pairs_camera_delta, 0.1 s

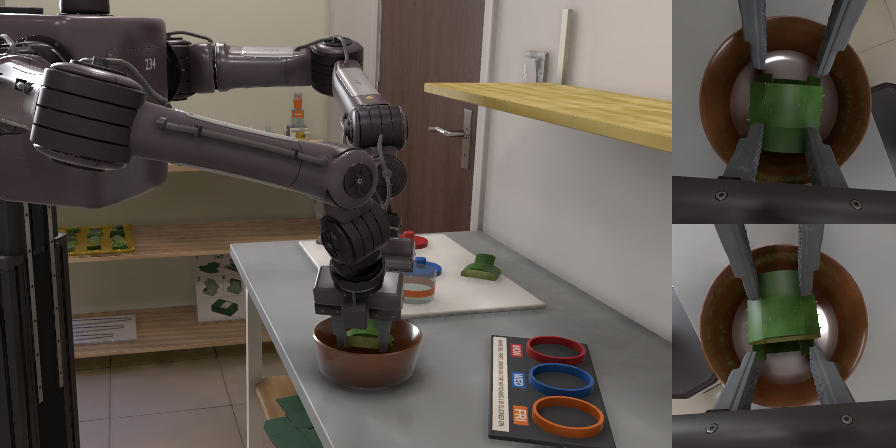R 36 159 1070, 7 73 68, 98 7 -17, 46. L 51 139 1141, -8 99 -10, -98 -6 16, 37. Base. Camera 490, 2 -97 -25

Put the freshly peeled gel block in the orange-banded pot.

R: position x=+0 y=+6 z=+7 rotation rx=-0.2 ry=+0.0 rz=-0.1 | L: position x=+0 y=+0 z=+0 grip=-6 | base forward=+0 left=+0 turn_left=+0.0
